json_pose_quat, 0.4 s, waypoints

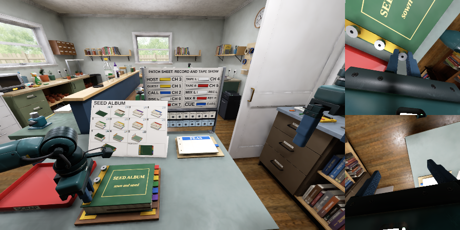R 329 -366 304, 0 0 -100, 0 100 0, 110. L 369 253 83, 2 -1 -100, -96 -28 -1, 19. Base. Camera 121 -4 474, 90 -4 -43, -4 -100 0
{"right": {"position": [0.329, -0.366, 0.304], "rotation": [0.000, 0.001, 1.000, 0.000], "gripper": 0.110}, "left": {"position": [0.369, 0.253, 0.083], "rotation": [0.001, -0.801, 0.598, -0.008], "gripper": 0.019}, "base": [0.000, 0.000, 0.000]}

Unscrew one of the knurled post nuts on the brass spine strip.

{"right": {"position": [0.330, -0.366, 0.304]}, "left": {"position": [0.370, 0.253, 0.083], "rotation": [0.002, -0.574, 0.819, -0.006], "gripper": 0.034}}
